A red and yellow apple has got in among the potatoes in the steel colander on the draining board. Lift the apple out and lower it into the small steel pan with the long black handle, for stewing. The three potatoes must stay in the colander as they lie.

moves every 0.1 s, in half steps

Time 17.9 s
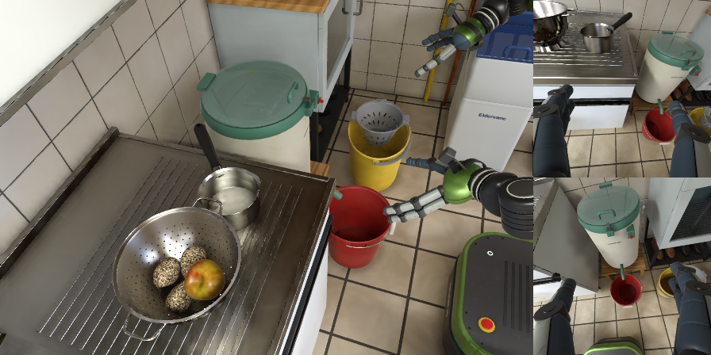C549 R591670490431568524540507592126t500425646i512574647m488574647e702610442 L554669382424552539546501589126t500575645i512426647m488426647e669610349

R501498498 L501498498
R501500498
R501502498
R503504500e500506500 Le503506500
R502508501e500510500
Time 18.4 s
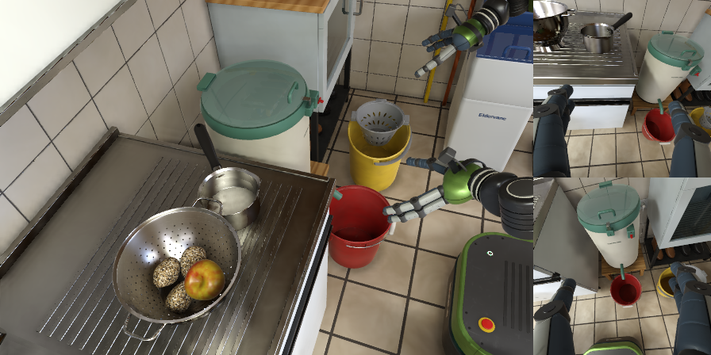C549 R591670490431569524540507592126t500425646i512574647m488574647e702610442 L554669382424553539546501589126t500575645i512426647m488426647e669610349

R502512501e500514500 Le506514500
R501516498e500518500 Le507516501
R501518498e500520500 Le507520501
R501522498e500524500 Le508522499
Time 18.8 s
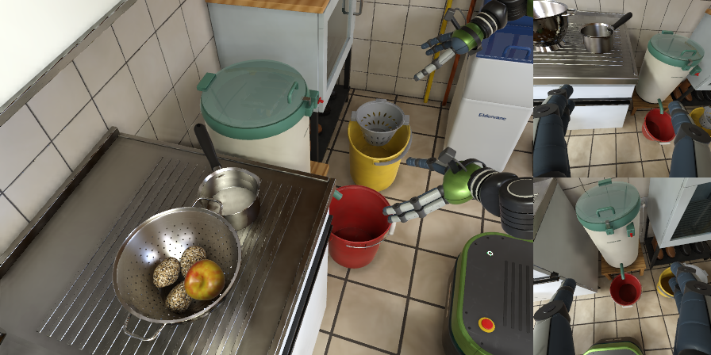C549 R591673490431568524540507592126t500425646i512574647m488574647e702613442 L554669382424553539546501589126t500575645i512426647m488426647e670612350

R503524500e500528500 Le508526499
R503528500e500530500 Le510528501
R503532500e500534500 L503498500e510532501
R501536498e500538500 Le510534501
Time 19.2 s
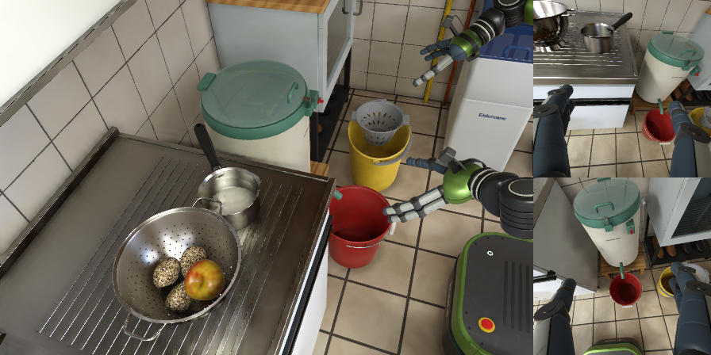C549 R591678490431569524540507592126t500425646i512574647m488574647e702618442 L554669382424553539546501589126t500575645i512426647m488426647e671617350

R501538498e500540500 Le510538501
R501540498e500544500 Le508542499
R502544501e500546500 L500496500e508544499
R503546500e500548500 Le507546501
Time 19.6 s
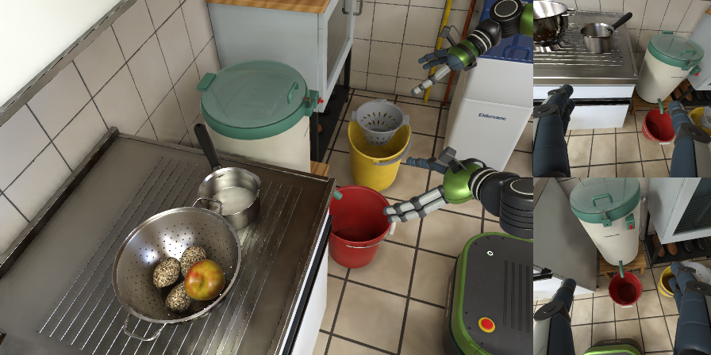C549 R591686490431568524540507592126t500425646i512574647m488574647e702625442 L554669382424553539546501589126t500575645i512426647m488426647e673624350

R500548500e500550500 Le507548501
R501550498e500552500 Le507550501
R501552498e500554500 Le506552500
R503554500e500554500 Le504552501
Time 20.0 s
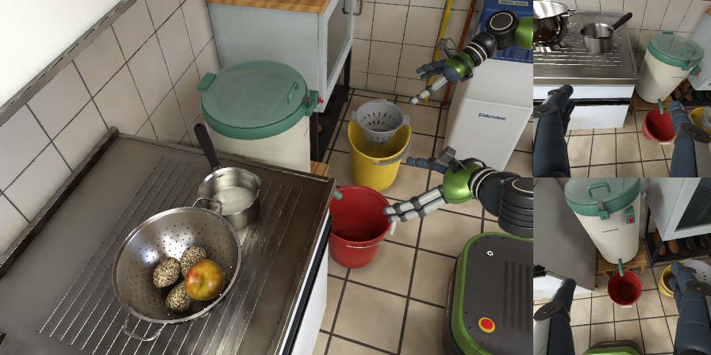C549 R591694490431568524540507592126t500425646i512574647m488574647e702633442 L554669382424553539546501589126t500575645i512426647m488426647e674632350

R503556500e500554500 Le503552500
R500556500e499554502 Le502552501
R500558500e499554502 Le500554500
R500558500e499554502 Le500554500
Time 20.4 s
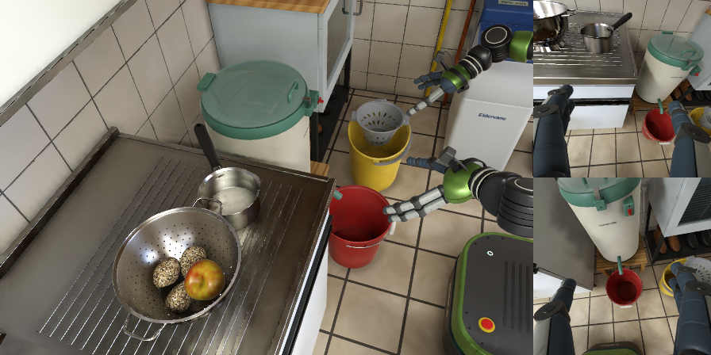C549 R591704490431568524540507592126t500425646i512574647m488574647e702642443 L554669382424553539546501589126t500575645i512426647m488426647e674641350

R501560498e499554502 Le497554500
R503556500e500554500 Le496554499
R503554500e500554500 Le494556500
R503554500e500554500 Le493556499
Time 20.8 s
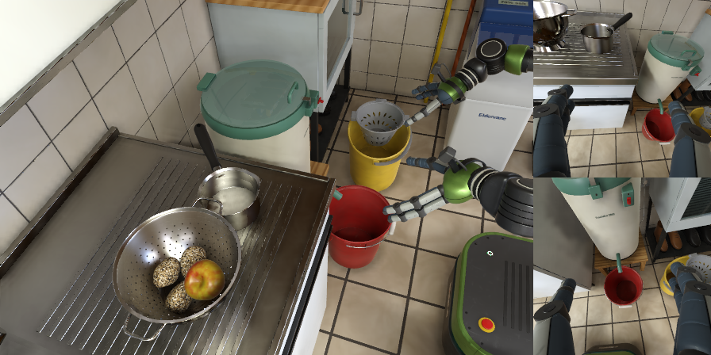C549 R591714490431568524540507592126t500425646i512574647m488574647e702651443 L554669382424553539546501589126t500575645i512426647m488426647e673650350

R501552498e500554500 Le492556501
R501552498e500554500 Le490556499
R501552498e500554500 Le487556499
R501552498e500554500 Le486556498
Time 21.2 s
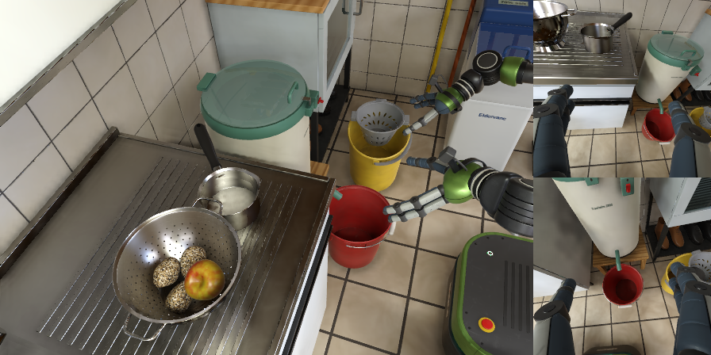C549 R591722490431568524540507592126t500425646i512574647m488574647e702660443 L554669382424553539546501589126t500575645i512426647m488426647e672659350

R501552498e500554500 Le484556500
R501552498e500554500 Le483556498
R502552501e500554500 Le480558498
R502552501e500554500 Le477558499
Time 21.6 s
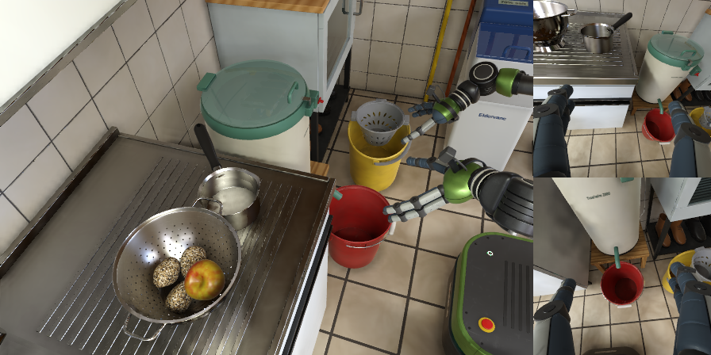C549 R591731490431568524540507592126t500425646i512574647m488574647e702669443 L554669382424553539546501589126t500575645i512426647m488426647e669669349

R502550501e500554500 Le477558499
R501548498e501554498 Le474558499
R501548498e501554498 Le473558498
R501546498e501554498 Le470558498
